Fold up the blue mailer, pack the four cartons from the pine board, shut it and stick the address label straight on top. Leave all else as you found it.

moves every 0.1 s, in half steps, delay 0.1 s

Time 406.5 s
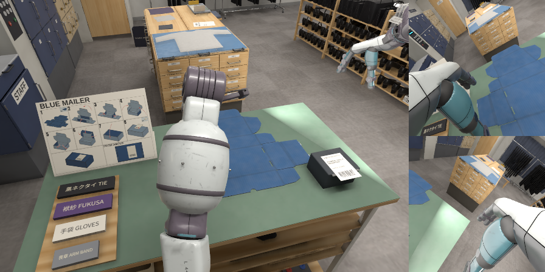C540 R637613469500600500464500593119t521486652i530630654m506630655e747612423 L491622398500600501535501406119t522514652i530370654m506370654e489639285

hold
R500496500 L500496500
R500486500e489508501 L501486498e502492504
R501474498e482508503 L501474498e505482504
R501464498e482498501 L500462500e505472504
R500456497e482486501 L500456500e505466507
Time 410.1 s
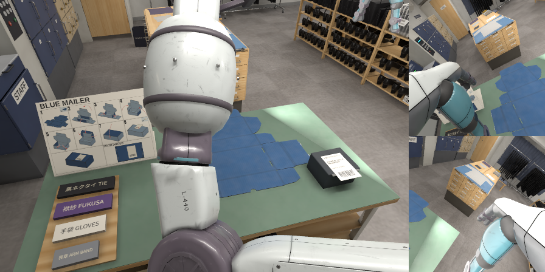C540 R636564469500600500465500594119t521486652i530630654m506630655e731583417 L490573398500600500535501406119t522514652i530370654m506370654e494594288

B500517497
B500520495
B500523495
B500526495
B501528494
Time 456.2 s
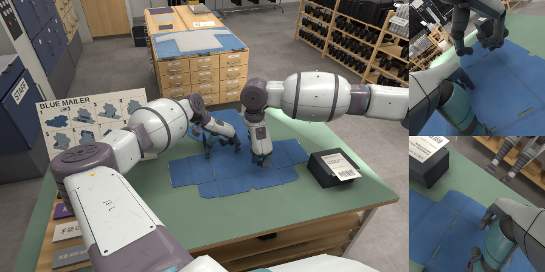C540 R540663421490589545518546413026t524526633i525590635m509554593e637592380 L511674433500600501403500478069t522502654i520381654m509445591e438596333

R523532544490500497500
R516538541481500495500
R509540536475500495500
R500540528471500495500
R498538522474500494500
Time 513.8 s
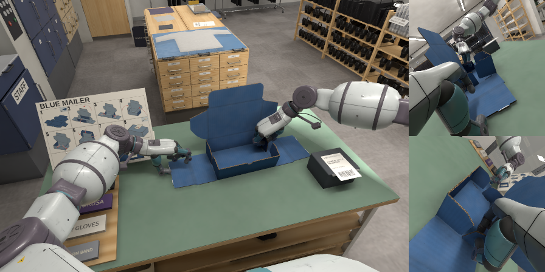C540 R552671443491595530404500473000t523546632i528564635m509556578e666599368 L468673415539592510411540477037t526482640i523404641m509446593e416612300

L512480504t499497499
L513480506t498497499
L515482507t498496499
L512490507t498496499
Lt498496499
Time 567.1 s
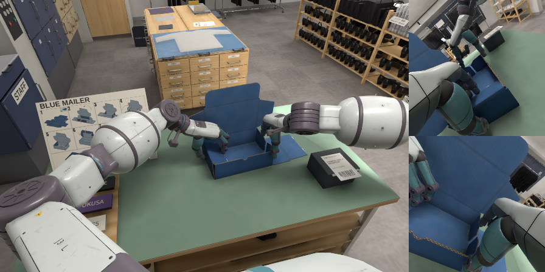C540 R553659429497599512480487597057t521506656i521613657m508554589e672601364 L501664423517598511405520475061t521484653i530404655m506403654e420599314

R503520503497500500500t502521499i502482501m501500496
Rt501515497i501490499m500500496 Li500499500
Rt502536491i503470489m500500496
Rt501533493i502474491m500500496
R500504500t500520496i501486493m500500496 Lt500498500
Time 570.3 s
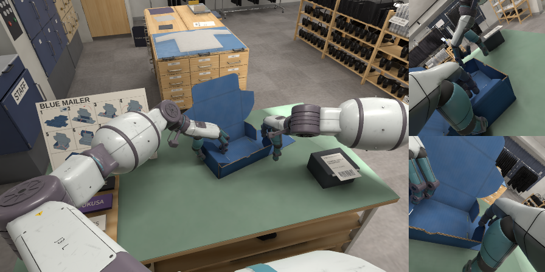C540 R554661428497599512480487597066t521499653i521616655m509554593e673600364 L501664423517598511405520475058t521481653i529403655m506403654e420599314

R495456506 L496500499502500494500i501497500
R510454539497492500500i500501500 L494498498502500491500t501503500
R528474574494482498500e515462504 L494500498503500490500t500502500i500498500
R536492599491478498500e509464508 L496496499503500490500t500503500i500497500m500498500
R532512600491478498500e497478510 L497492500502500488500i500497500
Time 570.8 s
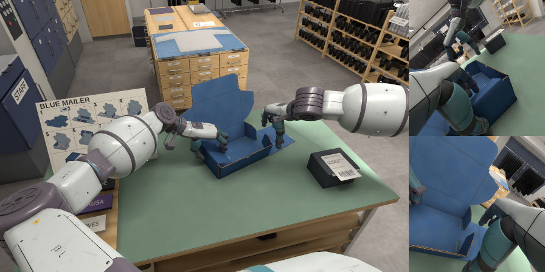C540 R558653441498600509470491595067t521498653i521618655m509554593e674593365 L500663423524596513407527475065t522484653i530399655m506399654e419603311

R523540586493478499500e487496510 L496490499502500488500
R516562569496478499500e481508508 L493490499503500490500
R513582544496478499500e482520503
R510588523496480499500e484526500 L500500500500500497500
R508570509497486500500 L503502500i499501500
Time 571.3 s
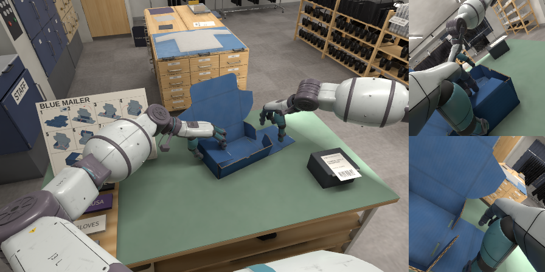C540 R562669456499600502452498587067t521498653i521618655m509554593e669595367 L499661423531594515409534476069t522486653i530396655m506398654e419605309

R505540504
R500524500 Li499502500
R500520497
R504520488500504500500 L500502497i500502500
R510520478500510500500t502501501 L500504497500502500500
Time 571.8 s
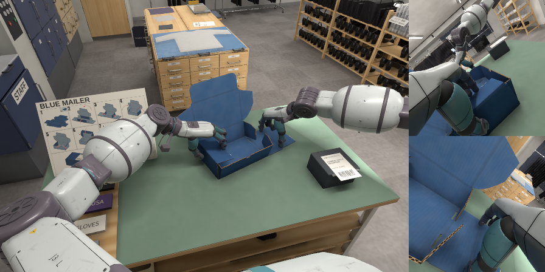C540 R562674457499600501450498586067t520498653i521618655m509554593e668598367 L500661422531594515409534476068t522486653i529397655m506398654e419605309

R517520463502514501500 L501502496
R522520451504518501500t504497500 L502500494500502500500i501502500
R524520442504522501500e538514472 L502500491500502500500
R523520439504522501500t505494499 L502500491500504500500
R522520441504522501500t505493500 L502500491
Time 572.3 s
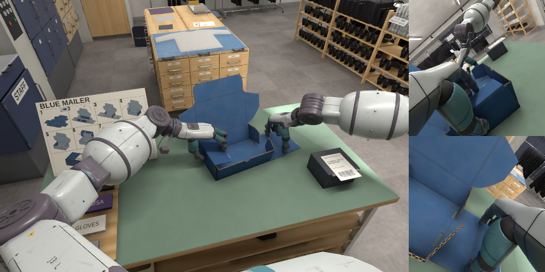C540 R566674446499600501463499593064t519502654i521618655m509554593e674599363 L500661420532594514409535477068t522486653i530399654m506398654e418605308

R518520443503520500500 L501502493
R515520450503518500500t504493500 L499502494499502502500
R511516460503516500500t503494499i500502500 L499500494i500499500
R508506478t502494499 L500500497500502500500
R503496490t502492498i500502500
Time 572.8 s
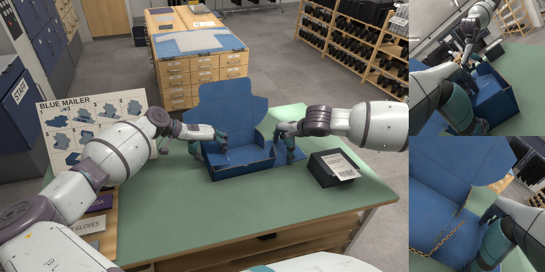C540 R570674435499600501478498597070t523497654i521620655m509554593e680602358 L500661418532594514408534479068t522486653i530398654m506398654e417605307

R499466492503502500500t501489498i500506499e507484501
R494436488504504501500t500489498i501508499e510472503
R491420482504504501500t498495499i500507498e509470505 L500500500
R484424479504504501500t497500500i500504499e502476507
R468436476504504501500e486488514 Li500500501
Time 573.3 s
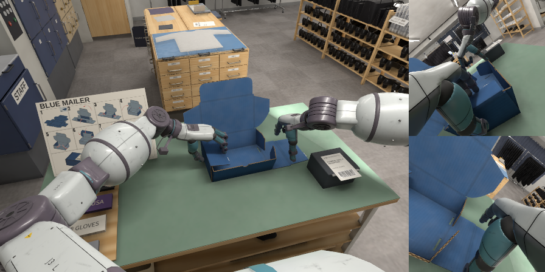C540 R568659431498600505481495598087t522484651i522629653m509554593e683596359 L500661418532594514408534480068t522486653i530398654m506398654e417605306

R447450473504504501500t499502501e468496523 Lm500500501
R431474467503504500500e452506531
R429486471503504500500
R452496479
R482500493501500498500 Li500500499m500501499
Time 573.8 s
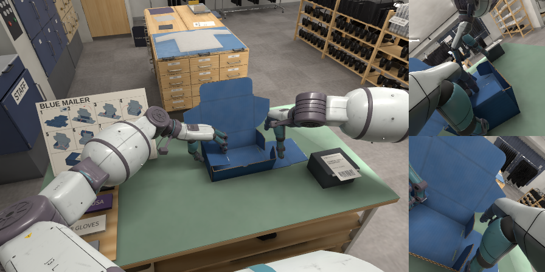C540 R554652424498600508484492598085t521486652i521630653m509554593e674597364 L500661418532594514408534479069t522486653i530398655m506397655e417605306

R500500500
hold
hold
hold
L500500497
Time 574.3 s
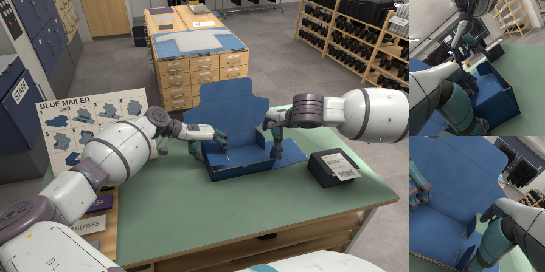C540 R553651424498600509484491598085t521486652i521630653m509554593e672598365 L500661418532594514408534479068t522486653i530398654m506398654e417605306

R499500502
hold
L501500498m501500500
hold
hold
R495508509488498498500
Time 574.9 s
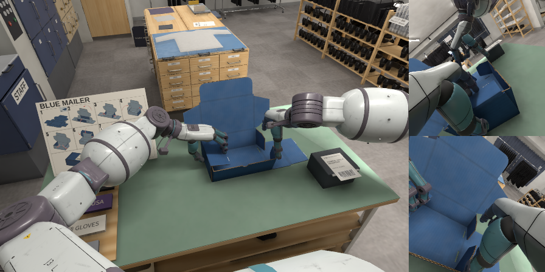C540 R553651424498600508484491598085t521486652i521630653m509554593e672598365 L500661418532594514408534479068t522486653i530397654m506398654e417605306

R490516515480496496500
R490518515481498498500
R495516506486500499500
R500512500488500498500 Lm499501500
R501508498491500498500 Lm499501501
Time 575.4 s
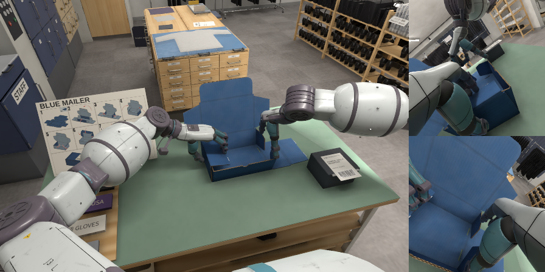C540 R552655426500600494482506598086t521486652i521631652m509554593e668597368 L500661418532594514408534480068t522486653i530397654m506397654e417605306

R501512496
R502516494496500499500i501498501
R504518488498500499500
R505522484500500500500e511502493
R505524484504500501500
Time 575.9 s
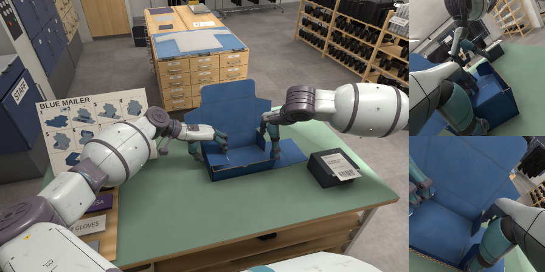C540 R552656424500600494482506598085t521486652i521630652m509554593e668598367 L500661418532594514408534479068t522486653i530397654m506398655e417605306

R506524487506500499500i502499501
R503520493503500500500
R501514498 Lm500500499
hold
hold
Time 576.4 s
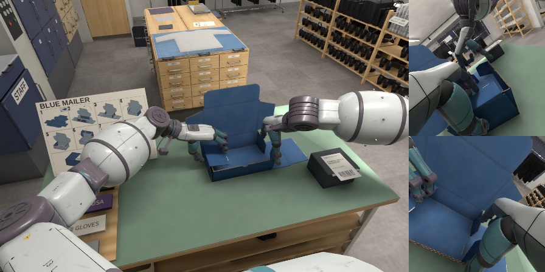C540 R553658422499600501482499598085t521486652i522629653m509554593e671599365 L500661417532594514408534479068t522486653i530397654m506398654e417605306

hold
Ri501500500
hold
hold
Ri502500500
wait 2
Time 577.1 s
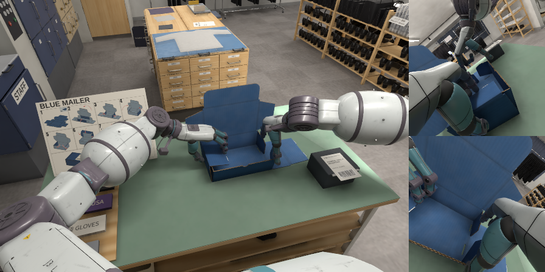C540 R553658422499600501482499598085t521487652i522630652m509554593e671599365 L500661417532594514408534480068t522486653i530397654m506398654e417605306

hold
Lm500500501
Ri501499500
Ri500498500 Lm501500501
Ri500496501
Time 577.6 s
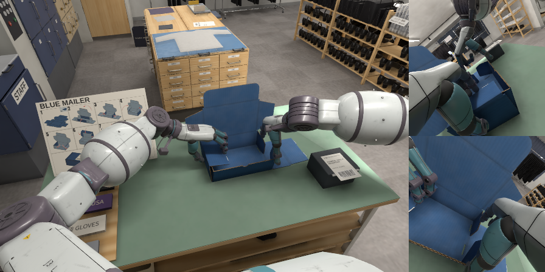C540 R553658422499600501482499598085t521486652i522630652m509554593e671599365 L500661418532594514408534480068t522486653i530397654m506398655e417605306

Ri500494502 Lm500500499
Ri501491503
Ri501490503
Ri501490503
Ri501489503
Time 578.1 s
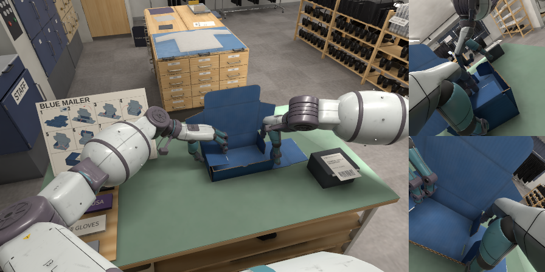C540 R553658422499600501482499598084t521486652i522627653m509554593e671599365 L500661418532594514408534480068t522486653i530398654m506398654e417605306

Ri501488503 Li499501500
Ri501488503
Ri502487503
hold
Lm500500501
Li500501501
hold
Ri500489502
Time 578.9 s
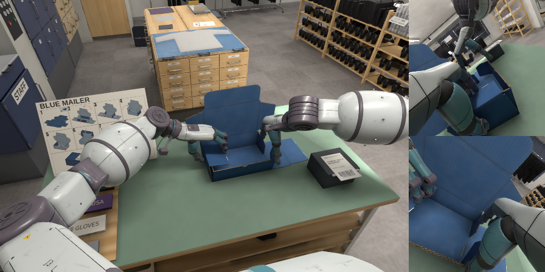C540 R552657422499600501482499598082t521486652i523624654m509554593e671599365 L500661418532594514408534480068t522486653i529398655m506397655e417605306

Li501501500
hold
Li501500499
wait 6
Li499500500
hold
hold
hold
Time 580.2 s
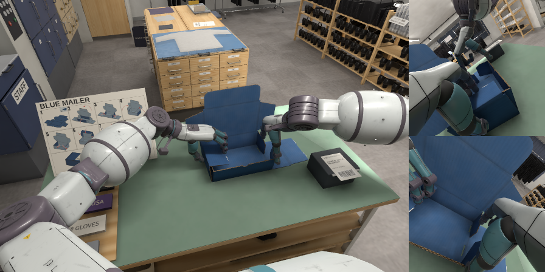C540 R552657422499600501482499598082t521486652i522622654m509554593e671599365 L500661418532594514408534479068t522486653i529398655m506398655e417605306

Li500501501
hold
hold
hold
hold
Li501500499
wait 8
Li500501501
hold
hold
Li499501500
hold
hold
hold
hold
hold
Li500500499
hold
hold
Li501501500
hold
hold
hold
hold
hold
hold
Li500501501
hold
hold
Li499500500
hold
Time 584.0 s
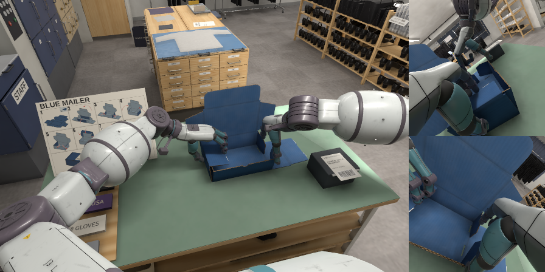C540 R552657422499600501482499598082t521486652i522622654m509554593e671599365 L500661418532594514408534479068t522486653i530398655m506398655e417605306

R503516497
R504518495498500499500
R504522495504500501500t500504501i500486503
R504522495507500501500t500502501i500488503
R501520498503500500500t500503501i501486503
R500518500498500499500i501488502
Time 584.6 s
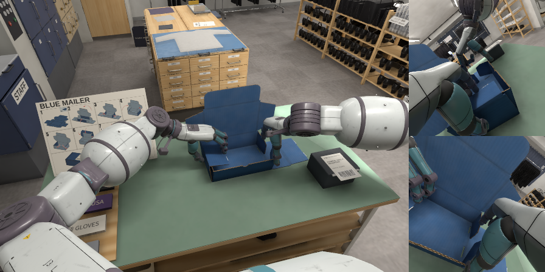C540 R553659422498600508482491598078t521488653i521620655m509554593e672601364 L500661418532594514408534480068t522486653i529398655m506398655e417605306

R500516503t500503501i500496501 Li501501499
R500516503i500502500
R500516503494500498500t500501500
R501514506t500504501i501500500m500500499
R501514506496500499500t500507502i501495501m500500496
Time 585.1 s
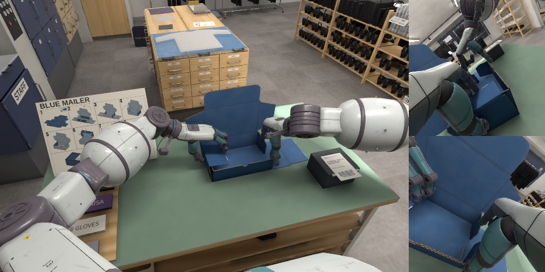C540 R552659423498600510482490598076t521490653i521619656m509554593e672601364 L500661417532594514408534479068t522486653i530399654m506398655e417605306

R501514506t500509502i501494501
R501514506m500500496 Li500499500
R501514506t500505501m500500496 Li500499501
R501516506m500500496
Rm500500496
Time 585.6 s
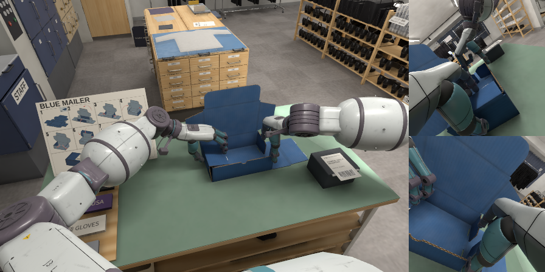C540 R552658424497599510482490598063t522498655i521610657m509554587e672601364 L500661417532594514408534479068t522486653i530397654m506397655e417605306

Rm500500496
Rm500500496 Li499500500
Rm500500496
Rm500501497
Li500501500
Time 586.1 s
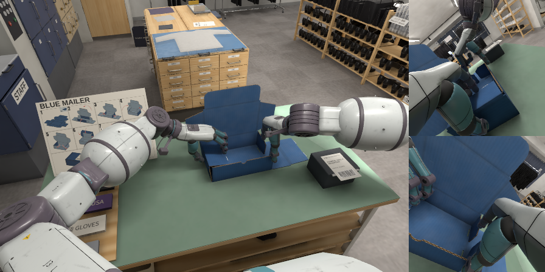C540 R552658425497599510482489598063t522499655i521610658m509554580e671601364 L500661417532594514408534480068t522486653i529397655m506397655e417605306

Rm500501499
R502514501497500497500m500501499
R502514501498500499500
R502512501498500499500
R503510500498500499500
hold
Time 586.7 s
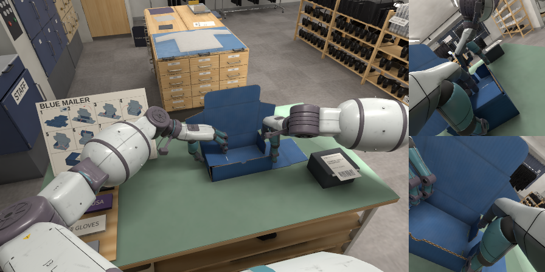C540 R552658425497599512482488598063t522499655i521609658m509556579e672602364 L500661418532594514408534480068t522486653i530398655m506398655e417605306

hold
Lt500499500m500501499
R501510498 L499506502500498500500t500498500
R503510497 L499508502502496501500t500494500i500503499m500502499
L500510500499496504500t500494500i500504500m500502500
R503508497 L500512500498498506500t500494500i500504500m500502500
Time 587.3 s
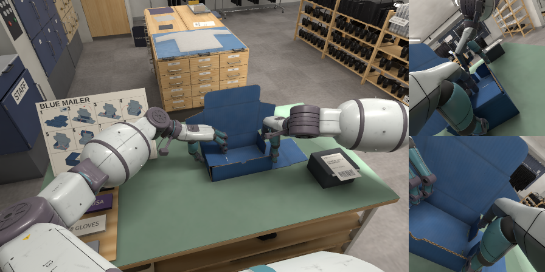C540 R552659424497599512482487598063t522499655i522609658m509556579e672602364 L500661418532594515409534478066t522484653i530398655m506399654e417605306

L500514503498500509500t500495500i500504500m500503500
L500516503498500512500i500504500m500503500
L500514503497500513500t500496500i500504500m500503500e500480516
Re500496503 L502516504496500515500t500496500i500504500m500503500
L499516507495500516500t500496500i500504500m500503500
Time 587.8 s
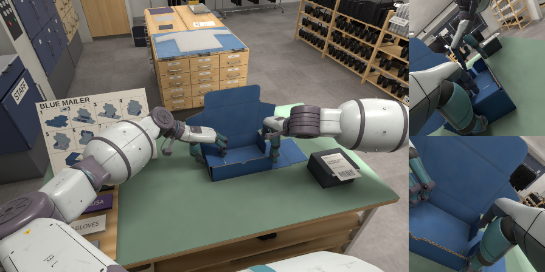C540 R552659424497599512482488598063t522499655i522609658m509556579e672602363 L500664418524596513406526477056t522479653i530403655m506402654e417602308

L497516507496500515500t500496500i500504500
L495514506498500512500m500502500
hold
R499508502t500501500 L496516502
hold
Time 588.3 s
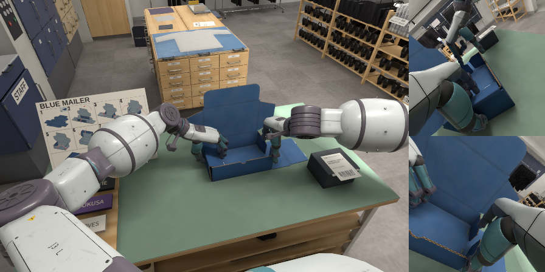C540 R553659424497599512482488598063t522500655i522609658m509556579e672601364 L499665418515598511404517477053t522476653i530403655m506404654e418599311

hold
hold
L500502503t500499500i500502500m500501500
L504490501t501500500i500500501m500501500
L504486501t500501500i500499500m500499500
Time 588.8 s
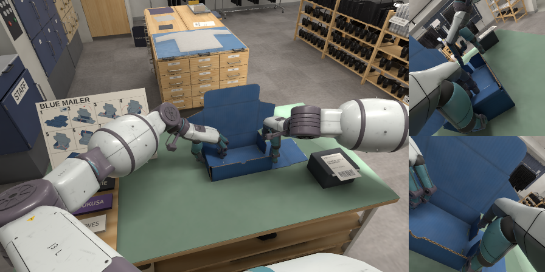C540 R553659424497599512482488598062t522500655i521609658m509556579e672601364 L500665418514598511404517477053t522477653i530403655m506404654e418599311

Ri500503499 L504486501500500500500
L506492502t500499500m500499500
L506498502m500501500
L507500503499500502500t500497500m500501500
L507504503499500504500t499499500
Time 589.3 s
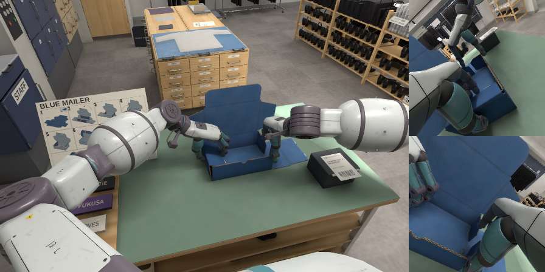C540 R552659424498599512482487598062t521500655i521608658m509556579e672601364 L500663419514598511404516477057t522480654i530402655m506403654e418598311

L506508502497500510500t500494499i500503500m500501500
L503512503495500516500t500483497i500510499m500504499
L500514503495500519500t502472494i500516497m500508498e508474522
L499516504496500517500t502470493i500517497m500509498
L496518505497500516500t502470493i499518497m500510498
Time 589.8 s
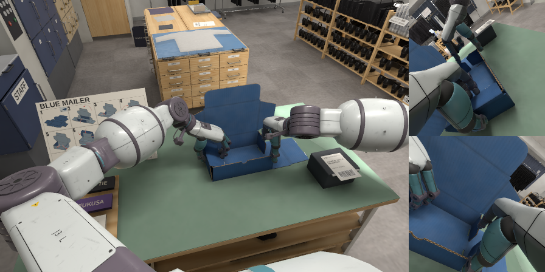C540 R552659424498599512482488598062t522500655i521609658m509556579e672601364 L501664419503600508403505476051t522476653i530406654m506405654e420594315

L492524504496500515500
L491524505
L491524505497498510500t501474494i500516498m500508499
L491524505498498509500t500478495i500513498m500507499
Lt500483497i500510499m500505500
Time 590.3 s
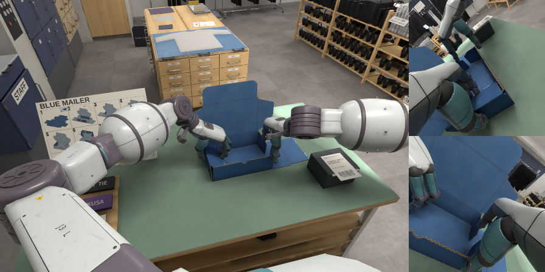C540 R553659424497599512482488598062t522500655i521609658m509556579e672601364 L501665419498600507403500477049t523476653i530407654m506406654e421592318

Lt500488498i500506500m500503500
Lt499493499i500503500m500502500
Lt499495499i499502500m500501500
hold
hold
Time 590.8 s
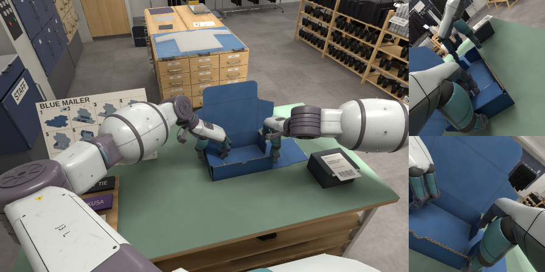C540 R553659424497599512482488598062t522500655i521609658m509556579e672601364 L501665419498600507403500477051t523477653i530405654m506405653e421592318

hold
hold
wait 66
L496514492500498500500t499495500
L503504484501498493500t500498499i500501500m500501500
L503494484499498494500t501500500i501500500m501500500
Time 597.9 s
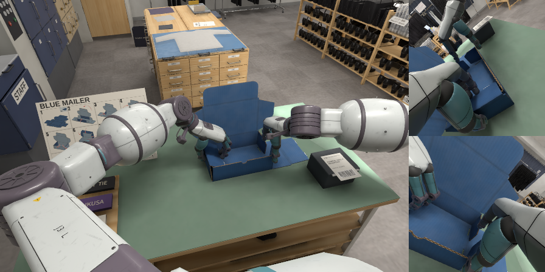C540 R553659424497599512482488598061t522500655i521608658m509556579e672601364 L501664418500600508403502476052t522477653i529405654m506405654e420593317

L501482493500500497500t501500500i501500500
L497474500t500501500i501500500m500499500
L497474500t499496500i500501501e496480502
L497486500t499487498i499507500m499503500
L497496500t500477496i499513499m499506499
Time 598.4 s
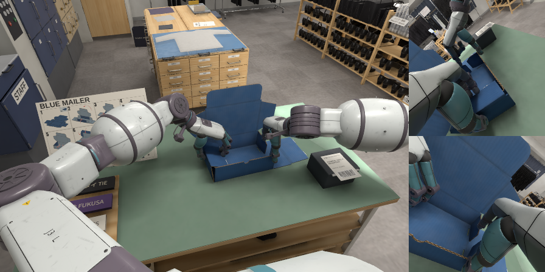C540 R553659424498599512482488598061t521500655i521608658m509556579e672601364 L501659417503600508403505476054t523478653i530403654m506404654e418591314

L497504500499500502500t502471493i499520496m500510498
L497502500497500503500
L502504501497500503500i500522496m501512498
L509508502499500504500t503472493i500521496m500511498
L512510502498500506500
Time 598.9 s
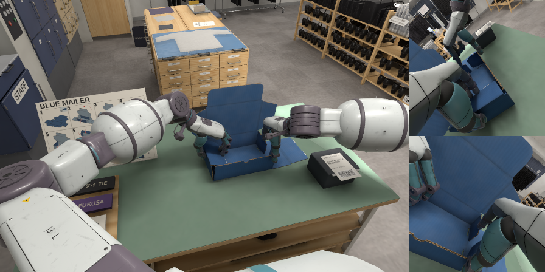C540 R552659424498599512482488598061t522500655i521608658m509556579e672601364 L501659417501600508403503476050t522474653i530404655m506405654e418590315

L513510503t502472493i500519496m500509498
L510512503t502473494i500518497m500508499
L507514503t502475494i500517497
L504512501i500516497m500507499
Lt501477494i500515497
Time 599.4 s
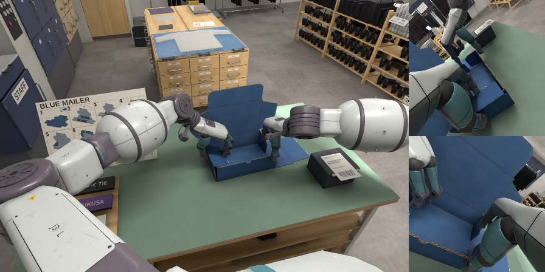C540 R553659424498599512482488598061t522500655i521607658m509556579e672601364 L503661417500600507403502476050t522475653i530404655m506405653e419591316

Lt501478495
R500504500500500500500 Lm501506499
Lt501477495m501506500
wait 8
Lt499477495
hold
hold
hold
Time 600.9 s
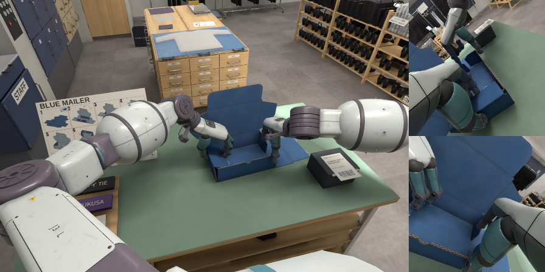C540 R552659424498599512482488598061t522500655i521607658m509556579e672601364 L503661417500600508403502475050t522475653i530404655m506405653e419591316

hold
hold
hold
hold
hold
hold
hold
hold
hold
hold
hold
hold
hold
hold
hold
hold
hold
hold
hold
hold
hold
Lt498477495
hold
hold
hold
hold
hold
hold
hold
hold
hold
hold
hold
hold
hold
L502502501
hold
hold
hold
hold
hold
hold
hold
hold
hold
hold
hold
hold
hold
hold
hold
hold
Lt497477494m501505500
hold
hold
hold
Lt498475494
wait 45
R500496500
R502488501t500497499i500508498
R503488505506496502500t500499500i500506499
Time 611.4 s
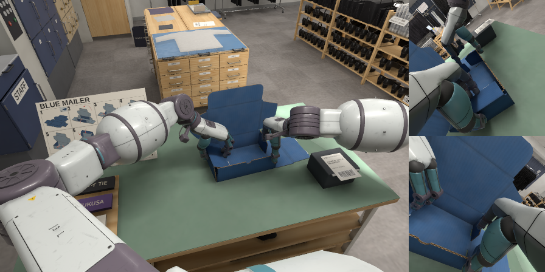C540 R552659424498599512482488598061t522500655i522606658m509556579e672601364 L503661417500600508403502475050t521475653i530405655m506405653e419591316

R505494509513492503500t500498500i500508498
R508500509510494503500t500502501i500504499
R507500511506498502500 L500502500
R504500511502500501500t500501500i500507498m500499503
R502502510498500499500t499497499i499514497m500498509
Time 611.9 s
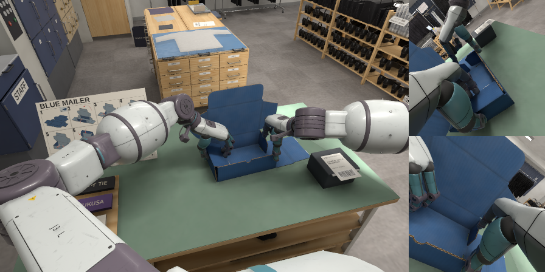C540 R554657426495598518479481596065t522497655i522607658m509556579e675601362 L503661417500600508403502475050t521474653i530404655m506405654e419591316

Rt499494498i500518496m500499509
Rt499495498m500500508
Rt499496499m499500507
Rt499498500
Rm500500503
